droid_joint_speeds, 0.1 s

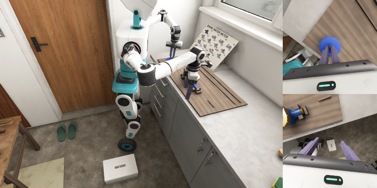R joints 123 69 -112 109 -77 94 42, 409 -350 1059, 1 0 -100, -6 -100 0, 95. L joints 99 51 -98 125 -86 86 -33, 361 190 976, 0 0 -100, 96 -28 -1, 11. Torso joints 400. Base. Camera 176 -1122 1719, -5 74 -67, 100 8 2

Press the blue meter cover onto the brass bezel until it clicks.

[0.00, 0.00, 0.00, 0.01, -0.01, -0.01, 0.01, 0.26, 0.04, -0.80, 0.15, -0.61, 0.15, 0.04, 0.67, 0.94, 0.005, 0.000, 0.000, 0.00]
